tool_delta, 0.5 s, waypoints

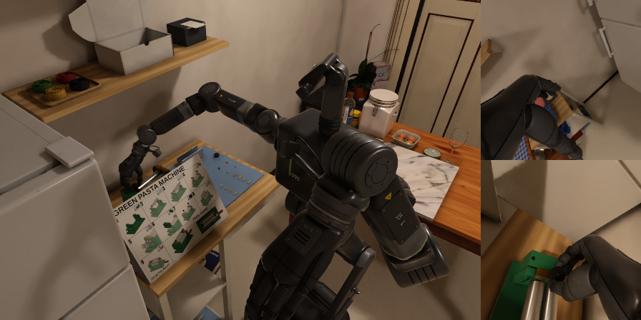R -452 948 1076, -1 100 1, -73 0 -68, 18, tips 19 29 125, 20 64 127, 3 59 125, -10 41 62, -22 41 56. L 56 468 295, 0 100 0, 77 0 63, 96, tips 15 12 123, 21 -106 124, 4 -106 125, -13 -107 122, -28 -104 102. Base. Camera 1090, -1 61 79, 100 2 0

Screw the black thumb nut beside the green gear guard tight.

R500500500500500500509t497495499i508501499m502509500r500500500l500500500 L500500500500500500500 B500500500
